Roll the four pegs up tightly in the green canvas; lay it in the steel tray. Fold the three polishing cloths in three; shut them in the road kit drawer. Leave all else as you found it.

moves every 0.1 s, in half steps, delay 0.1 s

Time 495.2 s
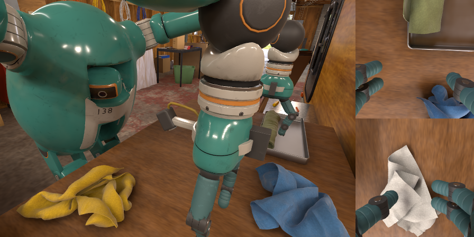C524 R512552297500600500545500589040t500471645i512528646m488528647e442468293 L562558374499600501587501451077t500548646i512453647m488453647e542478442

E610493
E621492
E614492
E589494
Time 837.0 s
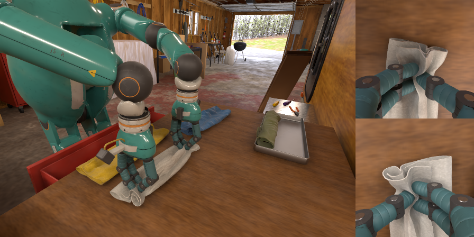C524 R480577334500600500416500554000t500491644i512504646m488504645e410492337 L507578378500600500584500446000t500510645i512497646m488495647e480503446

R497480502 L498480504501498502500
R497484502 L498486501
R497492500502500499500 L497494500
hold
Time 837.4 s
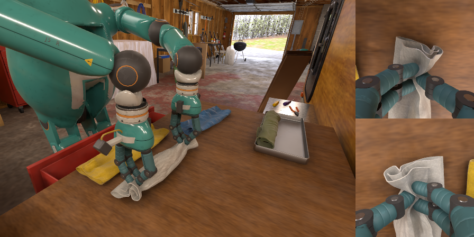C524 R479572334500600500416500554000t500491644i512504646m488504645e409489336 L506573378500600500585500447000t500510645i512497646m488495647e482500447

hold
hold
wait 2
R500504500
L498504501
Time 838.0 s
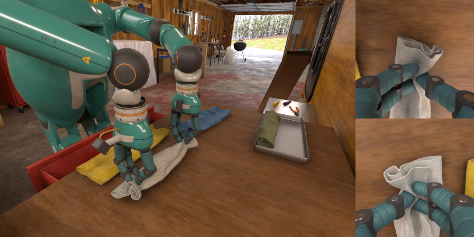C524 R479572334500600500416500554000t500491644i512504646m488504645e408489335 L506573378500600500585500447000t500510645i512497646m488495647e483500447

hold
hold
hold
R494474505 L494474505
R487450513 L488448511
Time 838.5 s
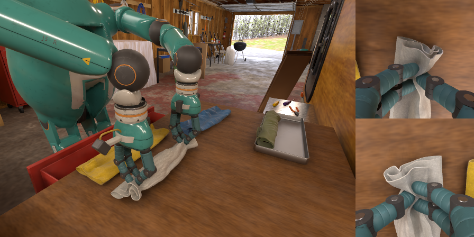C524 R479572334500600500416500554000t500491644i512504646m488504645e408489335 L506573378500600500585500447000t500510645i512497646m488495647e483500448

R481446517 L483446518
R475466524 L475466524
R469478531e477472490 L467478533
R464484538501498502500e474472489 L462484539
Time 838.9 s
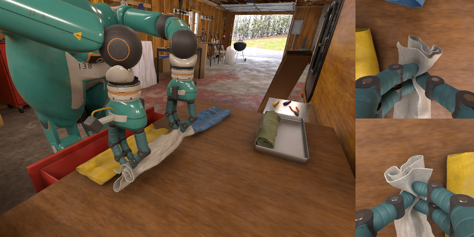C524 R475562338501600500416500554000t500491644i512504646m488504645e403482333 L502564382500600500585500447000t500510645i512497646m488495647e490494455

R458488544 L456488548500498500500
R455494550501498502500 L453496551
R459494549500498500500 L455496550501498502500
R461498548 L458498550
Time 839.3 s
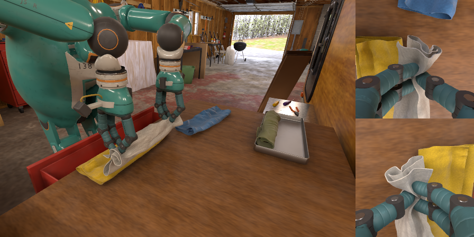C524 R466560347500600500415500553000t500491644i512504646m488504645e397477330 L493561392501600500585499448000t500510645i512497646m488495647e498491465

R462502546 L459500549
R464502548501498502500e490490497 L462502549501498502500
R463504551e494490499 L462504549
R465504550 L465506550
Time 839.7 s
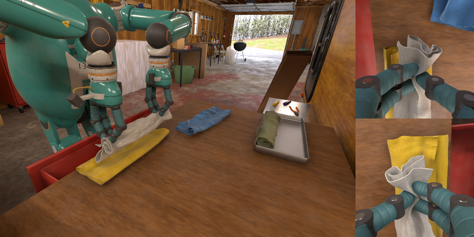C524 R458560358500600500414500552000t500491644i512504646m488504645e394475329 L484561403500600500586500449000t500510645i512497646m488495647e502491474

R465504550500498500500 L465506550
R466506551 L464506552500498500500
R468508550 L466508551
R468510550 L466510551
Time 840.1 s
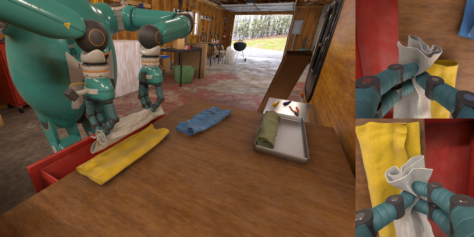C524 R450561369500600500414500551000t500491644i512504646m488504645e393475329 L476562414500600500586500449000t500510645i512497646m488495647e504491482

R469514549501498502500 L466514551501498502500
R470520550 L466520551
R470526550500498500500e523514507 L468528550
R472530546500498500500e524516509 L472530546500498500500
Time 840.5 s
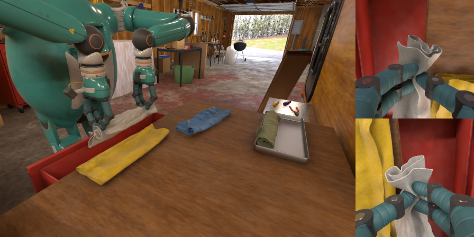C524 R443564380500600500413500550000t500491644i512504646m488504645e396477330 L468565425500600500587500450000t500510645i512497646m488495647e506493488

R478534537 L478536537
R482542529 L481542527
R483554523 L483554523
R486560518 L487560520
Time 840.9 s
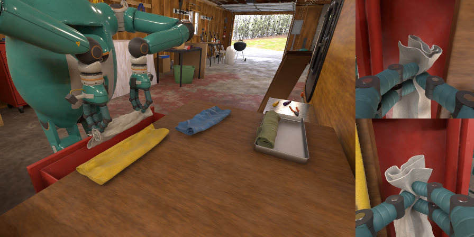C524 R438572388500600500413500549000t500492644i512504646m488504645e401482332 L463573434500600500587500451000t500510645i512497646m488495647e506498492

R491564512 L491566512
R496566505 L496568505e492538496
R498570501 L500570503
R500572500 L500570500
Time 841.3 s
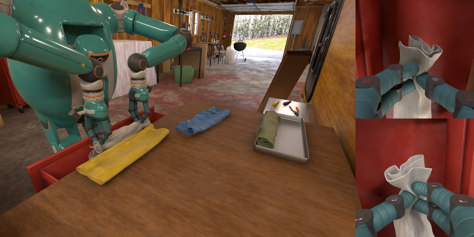C524 R436584391500600500413500549000t500492644i512504646m488504645e404493333 L461585437500600500587501451000t500510645i512497646m488495647e504507493

R500562500 L500562500
R500546500 L500546500
R500524500 L500524500
hold
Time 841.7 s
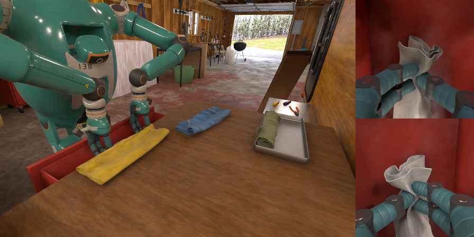C524 R436599391500600500413500549000t500492644i512504646m488504645e405502335 L461600437500600500587501451000t500510645i512497646m488495647e502515493

L500502500
hold
L500500500
hold
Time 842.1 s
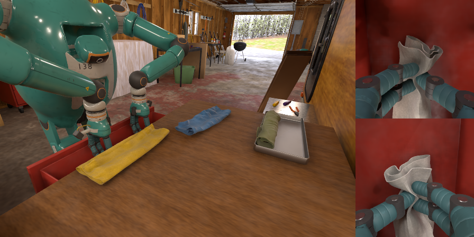C524 R436600391500600500413500549000t500492644i512504646m488504645e405503335 L461601437500600500587500451000t500510645i512497646m488495647e501516493

L500498500
R500498500 L502496499
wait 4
R498502501 L498502501
R497504502 L495504504
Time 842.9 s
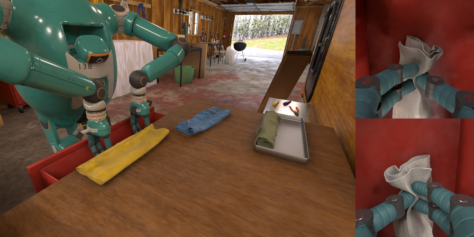C524 R436600391500600500413500549000t500492644i512504646m488504645e405503335 L461601436500600500587500451000t500510645i512497646m488495647e502516493

R492506503 L492508506
R491508504 L492508506
R494508505 L494508505
R495508504 L494508502
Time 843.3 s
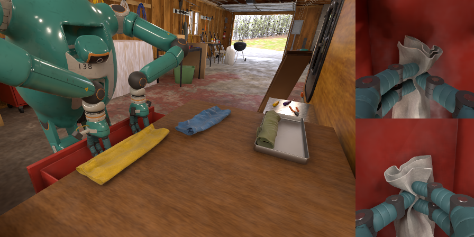C524 R435601392500600500413500549000t500492644i512504646m488504645e405504335 L460602437500600500587500451000t500510645i512497646m488495647e501517493

R494510502 L494510502
R495510504 L495510504
R498510501 L498510501
R502510499 L502510499
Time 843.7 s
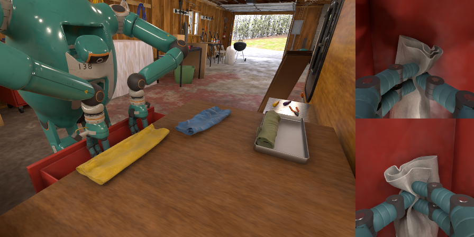C524 R434603392500600500413500549000t500492644i512504646m488504645e404506336 L459604438500600500587500451000t500510645i512497646m488495647e500519494

R503512498 L503512498
R503510498 L503510498
R505510496 L506510498
R505510496 L506510498
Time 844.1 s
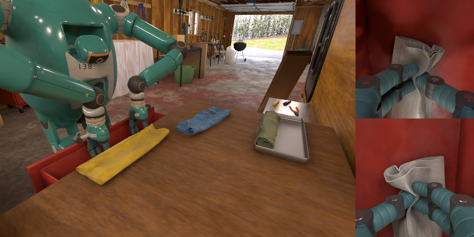C524 R434605392500600500413500549000t500492644i512504646m488504645e405507336 L459606438500600500587500451000t500510645i512497646m488495647e500520493

R505510496 L505510496
R506508498 L506508495
R506510498 L508508497e500496493
R505510496 L506510498
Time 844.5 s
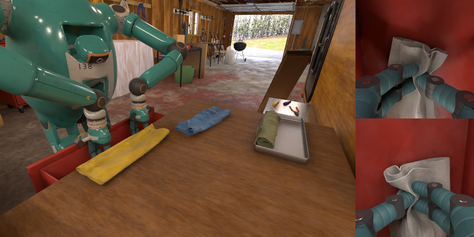C524 R436607391500600500413500549000t500491644i512504646m488505645e405508337 L460608437500600500587500451000t500510645i512497646m488495647e500521493

R506510495 L506510495
R506510495 L505510496
R500498500 L500500500
R497498500 L497500502
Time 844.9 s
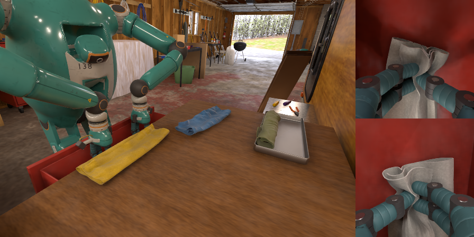C524 R437609391500600500413500549000t500491644i512504646m488505645e405509338 L462610436500600500587500451000t500510645i512497646m488495647e499520492

hold
hold
R500500500
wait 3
R500502500
hold
hold
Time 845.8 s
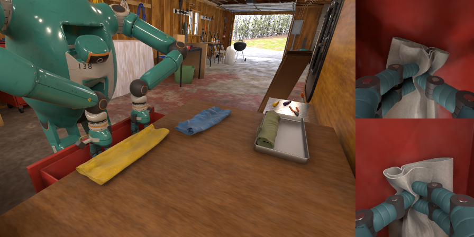C524 R437609391500600500413500549000t500491644i512504646m488505645e405509337 L461609436500600500587500451000t500510645i512497646m488495647e499520492

hold
R500502500
hold
hold
R500504500
hold
R499502498
hold
R500502500
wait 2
Li500520489
Rt500516490i500487492m500489494 Lt500480488i500512493m500515491
Rt500499498i500505498m500506499 Lt500498497i500494499m500496498
Rt500485501i500518500m500518501 Lt500514500i500480501m500482500
Rt500482502i500521501m500521502 Lt500517501i500478502m500480501
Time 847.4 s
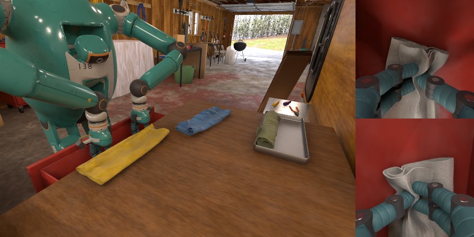C524 R437609391500600500413500549000t500491643i512506645m488505644e405509337 L461610436500600500587500451000t500510645i512496645m488494646e499520492

Rt500484502m500517502 Lt500516502i500482502m500482501
Rt500493501i500508501m500507501 L500500500i500492500m500492500
Lt500504500i500498500m500498500
hold
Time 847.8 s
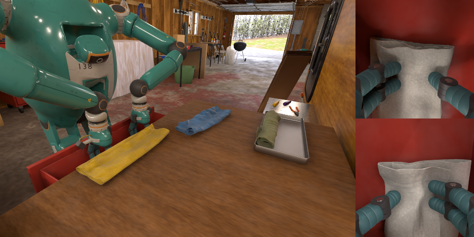C524 R437609391500600500413500549033t500474645i512524646m488524646e405509337 L461610437500600500587500451033t500525645i512476647m488476647e499520492

L500502500
R500502500i500499500
Ri500499500
R500504500i500499500
Ri500501500 Lt500500501
hold
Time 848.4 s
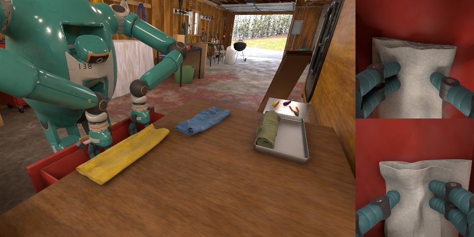C524 R437609391500600500413500549034t500473645i512525646m488525646e405509337 L461610437500600500587500451035t500527646i512475647m488475647e499520492

R500502500i500501500
hold
R500500500
R500490500 L500490500t500499500
R500478500 L500478500
R500462500 L500464500
R500452500 L501454502
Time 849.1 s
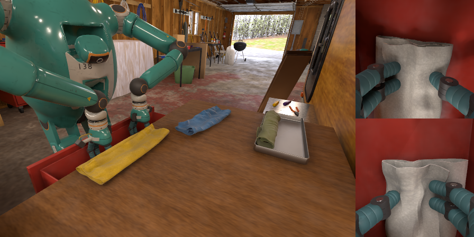C524 R436607391500600500413500549035t500473645i512525646m488525646e405508337 L461607436500600500587500451034t500526646i512475647m488475647e500519493

R500448500 L501452502
R500452500 L500454500500502500500
R501460502500498500500 L500460500
R500470500 L500470500
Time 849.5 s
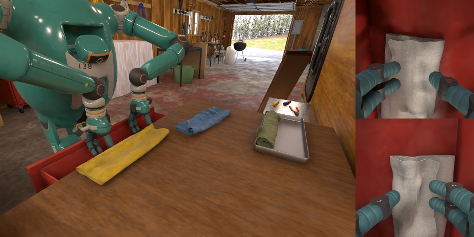C524 R436596391500600500413500549035t500473645i512525646m488525646e404501335 L461597437500600500587500451034t500526646i512475647m488475647e502514494

R500482500500500500500 L500484500
hold
hold
hold
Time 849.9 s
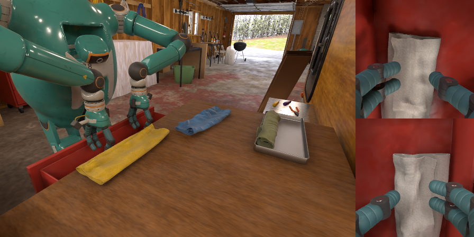C524 R436592391500600500413500549035t500473645i512525646m488525646e404498334 L461593437500600500587500450034t500526646i512475647m488475647e503511494

hold
hold
L500502500
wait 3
R501470502t500501500i500499500m500499500 L501470502t500499500i500501500m500501500e506474498
R504436502t500506499i500496499m500496499 L502436503
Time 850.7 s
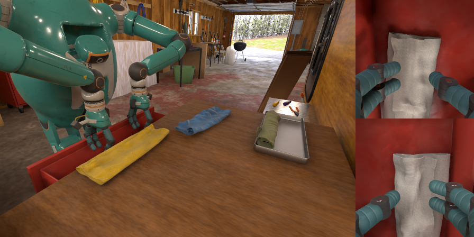C524 R436592391500600500413500549035t500473645i512525646m488525646e404498334 L461593437500600500587500450034t500526646i512475647m488475647e503511494

R508416504t500502500i500499500m500498500 L506416505
R509416508t500506498i500495499m500495499 L509416508t500498500
R520424510t500501500i500500501m500500501 L522424509t500499500i500501500m500501500
R533438513500502500500t500499501 L536438510
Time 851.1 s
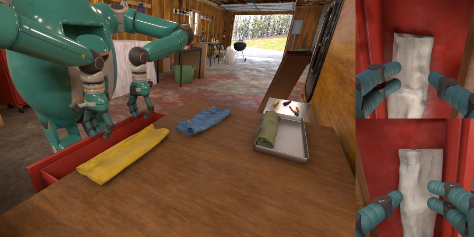C524 R438576392500600500413500549028t500477645i512523646m488522646e404487333 L463577438500600500587500450032t500525646i512476647m488476647e506501496

R552448516 L555448513500502500500i500501500
R569454518500504500500t500498501m500501500 L572454515500504500500
R576466520500504500500 L582466515500504500500e503456550
R576480520500504500500 L582480515502504499500
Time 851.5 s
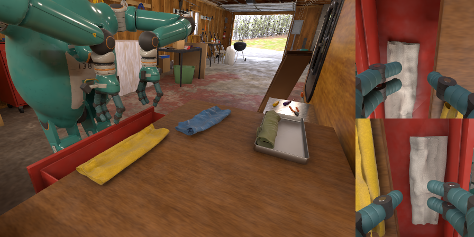C524 R448563396501600500414501551029t500476645i512523647m488523647e410480337 L474565441500600500586500449030t500524646i512477647m488477647e508490505

R573492520500504500500e546498538 L581490517502504499500
R571496521500504500500 L579494518500504500500
R571500524500504500500 L577500522500506500500
R572502525500506500500 L579502521
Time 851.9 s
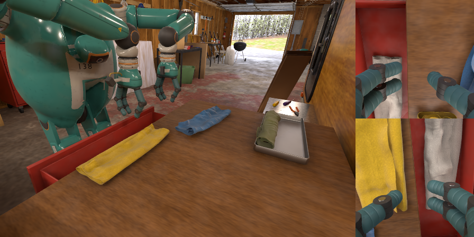C524 R464560400500600500415500553030t500476646i512523647m488523647e420479345 L492562444500600500585500447030t500524646i512477647m488477647e507485515

R574500524500506497500 L580500519500504500500
R573500523499504498500 L582500518500506500500
R573500523499504498500 L582500518500506500500
R574500524500506497500 L582500518500504497500
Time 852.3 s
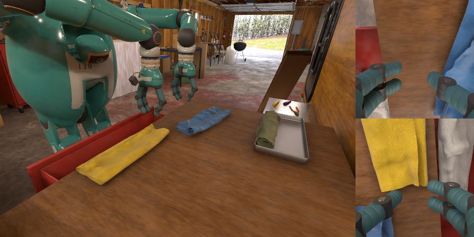C524 R480560406500600500417500556030t500476646i512523647m488523647e429483355 L509562448499600500582501443030t500524646i512477647m488477647e506484520

R573502520500506500500 L581502514500504497500
R575504516500506500500e536512563 L581504511500506500500
R581512514500506497500e536516573 L587512509500508500500
R585518513499506498500e534526585 L592518505499508498500
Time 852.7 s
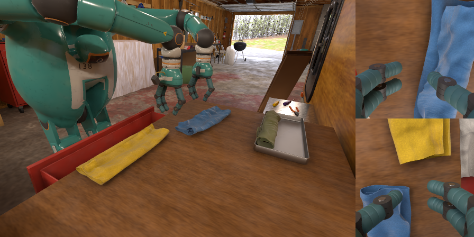C524 R496561410499600500420499560030t500476646i512523647m488523647e437486368 L527562452500600500580501440030t500524646i512477647m488477647e506485520

R573522510499506498500e528532587 L580520502
R555520506e519528574 L561520501502504499500
R531508501499502498500 L534506499
R508506501499502498500
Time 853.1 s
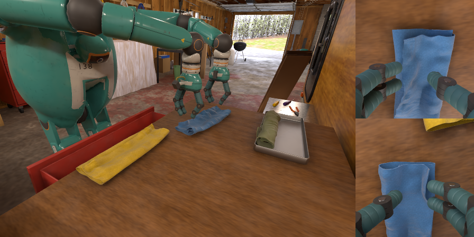C524 R512564412500600500422500563030t500476646i512523647m488523647e443492386 L544566453500600500577500437030t500524646i512477647m488477647e507489514

R502500499
L500500500
Rt500499500
R506506498 L506508498
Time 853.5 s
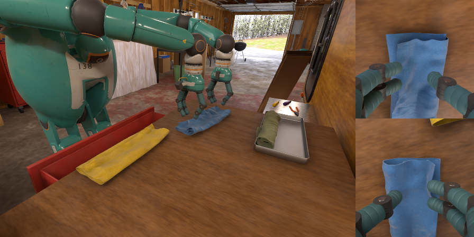C524 R513565413500600500423500563030t500476646i512523647m488523647e444492388 L545567452500600501577500436030t500524646i512477647m488477647e507489513

R512512496 L510512493
R514520495500502500500 L513520490500502500500
R514522495 L514522492
R509524498 L509524496
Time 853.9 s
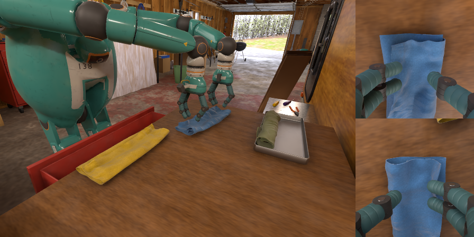C524 R515567412500600500423500564031t500475646i512523647m488523647e444495392 L547569451500600501577500436030t500524646i512477647m488477647e507491511

R504524502 L504522499
R500524503 L498524501
R496524505 L495524504
R494524505 L495524504
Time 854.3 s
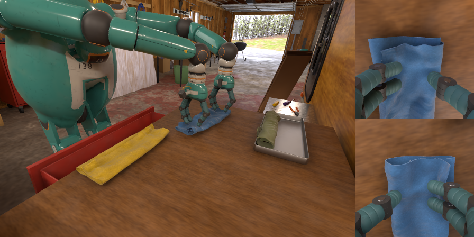C524 R516573412500600500423500564031t500475646i512523647m488523647e444499397 L548574451500600501576500436030t500524646i512477647m488477647e507494509

R497520502 L497520502
hold
L500504503
R500500500
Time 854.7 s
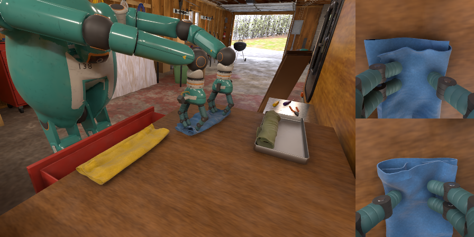C524 R515577412500600500423500564031t500475646i512523647m488523647e444501398 L548578451500600501576500436030t500524646i512477647m488477647e507496509

hold
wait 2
R500502500
R500504500 L500504500t500501499
R500506500 L500506500
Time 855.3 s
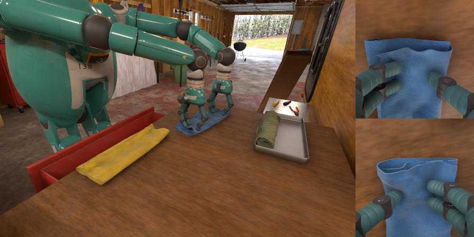C524 R515577412500600500423501564031t500475646i512523647m488523647e444501398 L548579452500600501576500436030t500524646i512477647m488477647e507496509

R498508501 L500508500
R498508501
R500508500i500501500m500501500 L500508500
Rt500505500i500495500m500496500 Lt500497501i500505500m500505500
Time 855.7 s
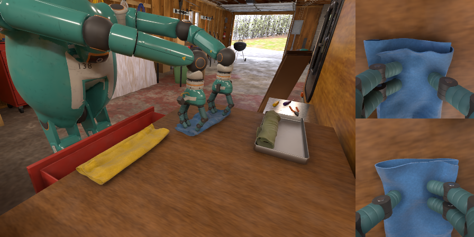C524 R515578412501600500423501564031t500475646i512523647m488523646e444502399 L548579452500600501577500436031t500525645i512477646m488477646e507497509

hold
Rt500505500m500496500 Lt500496500
Rt500505500i500495500m500496500 Lt500495500i500505500m500504500
Rt500505500i500495500m500496500 Lt500495500m500504500
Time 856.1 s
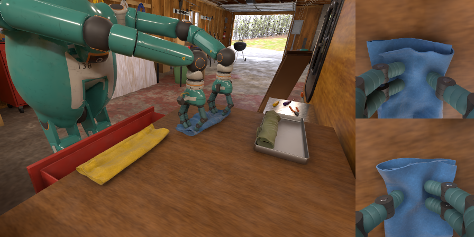C524 R515578413501600500423501564024t500478646i512519646m488519646e444502400 L548579452500600500577500436025t500523645i512481646m488481646e507497509

Rt500506500m500496500 L500506500t500495500i500504500m500504500
R500506500t500506500i500495500m500496500 Lt500495500i500505500m500505500
R500504500t500501500i500495500m500496500 L501506502t500499500
Ri500495500m500495500 Li500505500m500505500
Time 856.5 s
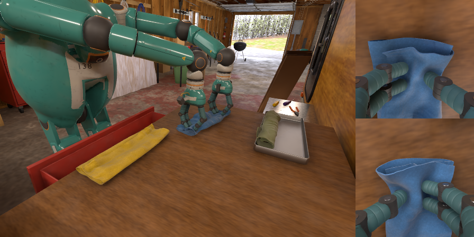C524 R515578412501600500423501564016t500483646i512516647m488516646e444502399 L548579451501600500577500436018t500519646i512485646m488484647e507497509

R500506500i500495500m500495500 Li500505500m500505500
Ri500495500m500495500 Li500505500m500506500
Ri500494500m500495500 Li500505500m500506500
Ri500494500m500494500 Li500505500m500502499
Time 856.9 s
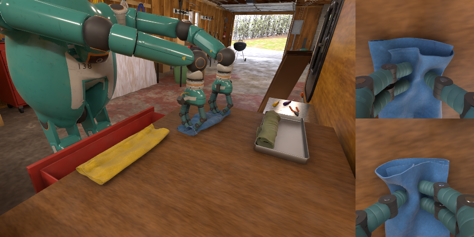C524 R515578413501600500423501564013t500482646i512511647m488512647e444502399 L548579451500600500576500436015t500520646i512490647m488486647e507497509

Ri500494500m500494500 Li500505500
Ri500493499m500494499 Li500505500
Ri500493499m500493499 Li500506500
Ri500493499m500493499 Lt500493498i500504498m500505499
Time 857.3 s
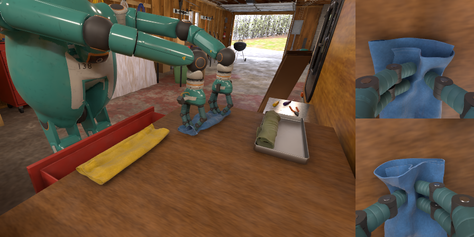C524 R515577413501600500423500564009t500482646i512507648m488508647e444502399 L548579451500600500576500436012t500520646i512495647m488487647e507497509

Lt500482493i500512493m500513495
Rt500507498i500495498m500495498 Lt500472486i500519488m500521490
Rt500519492i500487493m500488493 Lt500474486i500519489m500521490
Rt500528486i500480488m500480488 L502506499
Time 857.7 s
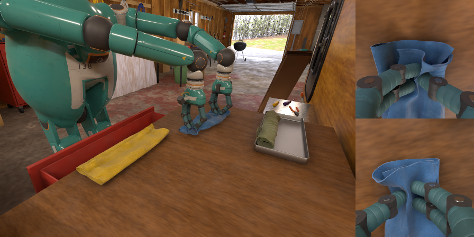C524 R515578413501600500423501564004t500482646i512502647m488503647e444502399 L548579452500600500576500436000t500510642i512499645m488497643e507497509

Rt500529484i500478486m500479487 Lt500480489
Ri500478487 Li500519490
Rt500528485m500479488
R498508501 L501508502i500519489
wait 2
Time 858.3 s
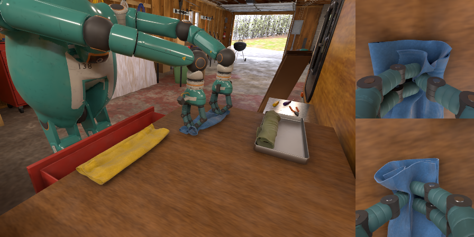C524 R516578412501600500423501564000t500485645i512501646m488503646e444502400 L548579451500600500576500436000t500509642i512500645m488499643e507497509

R500510500501500502500
hold
hold
hold
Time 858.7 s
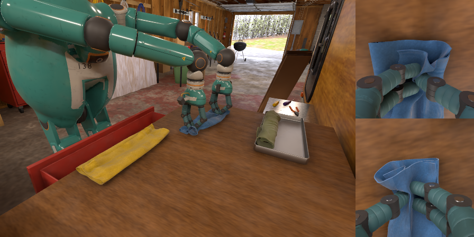C524 R516578412501600500423501564000t500485645i512501646m488503646e444502401 L548579451500600500576500436000t500509642i512500645m488499643e507497509

R497502500 L500500500
R496492501 L498492501
R496482498 L498480501i500519489
R494474499 L497472502498500501500
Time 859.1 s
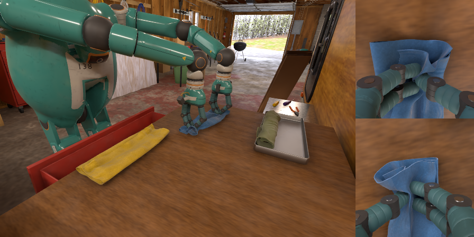C524 R515577413500600500423500564000t500485645i512501646m488503646e444502398 L547579452500600501576500436000t500509642i512500645m488499643e507496509

R494476499501502502500 L495476504
R494484499 L497484502
R497492500 L498492501
L499498498
